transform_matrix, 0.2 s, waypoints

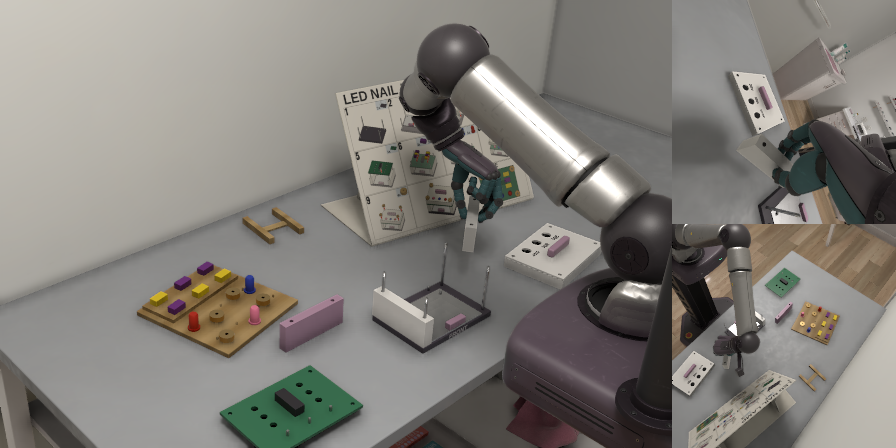R 490 -218 118, -15 21 -97, -80 -59 0, 15, tips 15 33 124, 23 63 125, 6 63 125, -10 42 56, -22 42 51. Base. Camera -356 961 891, 62 -61 -49, -69 -73 3
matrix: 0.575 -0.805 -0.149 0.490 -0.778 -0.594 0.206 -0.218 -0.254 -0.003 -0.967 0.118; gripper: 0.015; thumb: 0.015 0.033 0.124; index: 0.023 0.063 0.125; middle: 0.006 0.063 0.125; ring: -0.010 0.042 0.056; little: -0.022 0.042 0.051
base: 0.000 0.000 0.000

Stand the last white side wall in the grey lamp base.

matrix: 0.782 -0.589 -0.204 0.465 -0.569 -0.808 0.151 -0.184 -0.254 -0.002 -0.967 0.140; gripper: 0.000; thumb: 0.017 0.053 0.117; index: 0.022 0.052 0.122; middle: 0.006 0.053 0.121
